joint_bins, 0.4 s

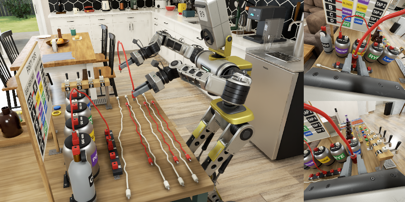R joints 116 54 -101 124 -135 71 80, 535 -189 1093, 91 0 -42, 0 -100 0, 16. L joints 114 54 -99 124 -135 71 79, 536 189 1093, 91 0 -42, 0 -100 0, 16. Torso joints 340. Base. Camera 708 1139 1535, -22 -86 -45, -97 26 -2

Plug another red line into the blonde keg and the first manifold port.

128 127 128 128 128 129 129 0 128 129 128 129 128 128 127 1 128 128 128 162
